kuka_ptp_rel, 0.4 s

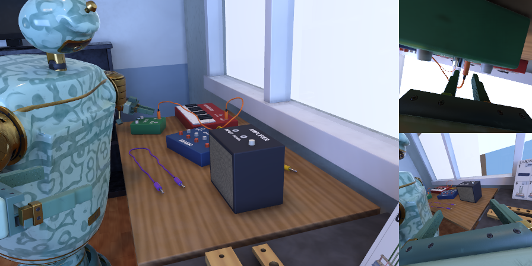R joints 14 31 59 136 -90 119 -64, 323 -298 262, 37 92 -14, 93 -37 0, 110. L joints 100 146 -127 66 -8 83 36, 42 727 87, 93 20 -29, -21 98 1, 30. Torso joints 192. Base. Camera 632 -658 471, -24 92 -32, 97 24 -5

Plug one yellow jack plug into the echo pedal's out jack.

R: PTP_REL {A1 -0.24, A2 -0.13, A3 -0.19, A4 -0.03, A5 -0.19, A6 -0.02, A7 -0.28}
L: PTP_REL {A1 -15.14, A2 0.69, A3 -0.76, A4 6.70, A5 11.38, A6 11.43, A7 -17.99}
L: GRIP(35.6)
SET_torso({t1 1.2})
